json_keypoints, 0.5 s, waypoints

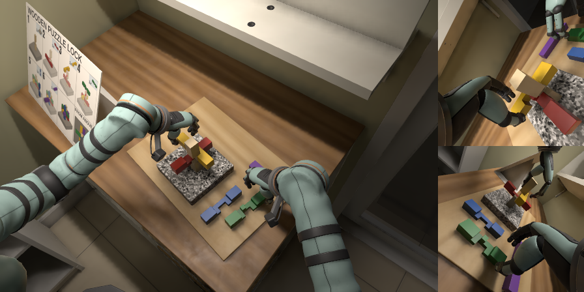R 547 27 803, 0 0 -100, 18 98 0, 45, tips 13 10 104, 18 68 106, 4 68 105. L 527 252 859, 3 15 -99, -98 19 0, 35, tips 13 -15 105, 17 -64 106, 3 -63 106. Base. Camera 270 -147 1507, 38 40 -84, 66 -75 -6
{"right": {"points": [546.4, 27.7, 923.0, 540.7, -4.8, 803.1, 552.3, 59.6, 803.0], "thumb": [12.9, 10.2, 104.4], "index": [17.7, 68.0, 105.5], "middle": [3.5, 68.5, 105.1]}, "left": {"points": [523.4, 233.3, 977.5, 499.8, 256.8, 859.0, 554.1, 246.4, 859.0], "thumb": [13.0, -15.5, 104.8], "index": [17.3, -63.6, 105.7], "middle": [3.5, -63.2, 105.9]}, "base": [0.0, 0.0, 0.000]}

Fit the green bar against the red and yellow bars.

{"right": {"points": [546.9, 27.4, 890.4, 542.3, 0.6, 770.5, 551.9, 53.4, 770.4], "thumb": [13.0, 16.1, 104.5], "index": [17.7, 60.1, 105.6], "middle": [3.6, 61.6, 105.1]}, "left": {"points": [482.6, 218.6, 1025.2, 487.9, 247.7, 904.4, 543.3, 215.3, 916.7], "thumb": [13.0, -10.4, 104.8], "index": [17.3, -68.6, 105.7], "middle": [3.4, -68.5, 105.0]}}
